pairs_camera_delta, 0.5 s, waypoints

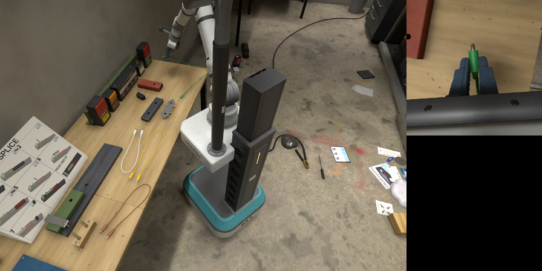R -232 -506 1507, -44 56 70, 3 -77 64, 11. Base. Camera 985, -2 -63 -77

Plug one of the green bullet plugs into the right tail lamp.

position x=-54 y=-24 z=+99 rotation rx=+0.7 ry=+9.2 rz=+10.9 grip=-11
